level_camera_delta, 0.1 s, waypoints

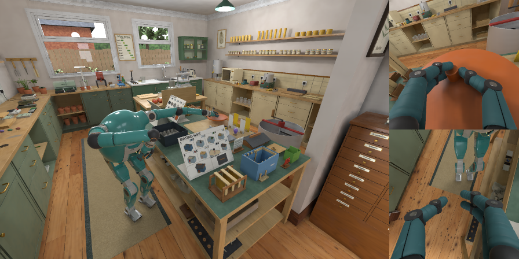R -336 617 881, -43 85 30, 58 1 82, 24, tips 0 -21 146, 12 20 147, -12 20 147. L 275 685 1875, 74 32 60, 53 27 -80, 14, tips 0 16 144, 12 -10 144, -12 -20 147. Base. Camera 792, 0 43 90, 100 1 0

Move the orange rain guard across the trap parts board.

R500501500500500500501t500500500i500499499m500500500 L496490496500500500487t500491496i500501500m500514496 B500500500
